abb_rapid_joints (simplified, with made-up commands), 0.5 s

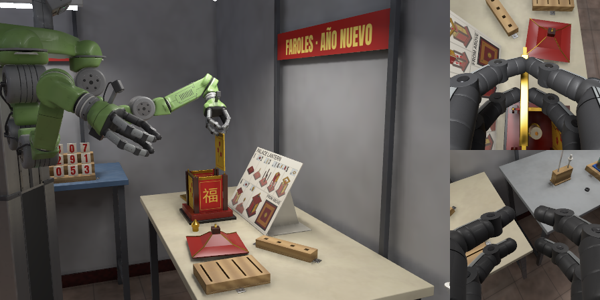R joints 45 -24 91 65 69 -100 89, 547 -447 435, 87 0 -50, 0 -100 0, 18, tips 18 -17 147, 18 17 146, -18 17 146, -18 -17 147. L joints 33 12 85 16 106 -144 71, 572 310 374, 31 -63 -71, -89 -46 1, 0, tips 18 6 144, 18 -5 144, -18 -10 147, -18 9 147. Torso joints 785. Base. Camera 874 -1351 576, -17 97 -17, 99 17 -2
T_ROB_R: MoveAbsJ [45.4,-24.0,90.9,65.1,69.4,-100.1,88.6], v10, fine, tool0;
T_ROB_R: g_MoveTo 17.5;
T_ROB_R: Set_thumb [18.4,-16.7,146.6];
T_ROB_R: Set_index [18.4,16.8,146.3];
T_ROB_R: Set_middle [-18.4,17.4,146.4];
T_ROB_R: Set_ring [-18.4,-17.0,146.6];
T_ROB_L: MoveAbsJ [33.3,12.3,85.3,16.1,105.8,-144.4,71.1], v10, fine, tool0;
T_ROB_L: g_MoveTo 0.0;
T_ROB_L: Set_thumb [18.4,5.8,143.9];
T_ROB_L: Set_index [18.4,-4.7,143.6];
T_ROB_L: Set_middle [-18.4,-9.8,146.6];
T_ROB_L: Set_ring [-18.4,9.2,147.0];
Set_torso [785.2];
Set_base [0.0,0.0,0.0];

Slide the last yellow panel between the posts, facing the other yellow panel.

T_ROB_R: MoveAbsJ [45.4,-23.5,91.4,64.6,69.6,-100.6,89.1], v10, fine, tool0;
T_ROB_R: g_MoveTo 17.6;
T_ROB_R: Set_thumb [18.4,-16.8,146.6];
T_ROB_R: Set_index [18.4,16.9,146.3];
T_ROB_R: Set_middle [-18.4,16.9,146.3];
T_ROB_R: Set_ring [-18.4,-16.7,146.5];
T_ROB_L: MoveAbsJ [40.7,22.4,76.5,12.5,112.1,-152.4,70.5], v150, fine, tool0;
T_ROB_L: Set_thumb [18.4,0.6,140.7];
T_ROB_L: Set_index [18.4,3.1,139.2];
T_ROB_L: Set_middle [-18.4,7.3,138.2];
T_ROB_L: Set_ring [-18.4,-7.8,138.6];
Set_torso [780.7];
Set_base [-0.1,0.1,0.0];
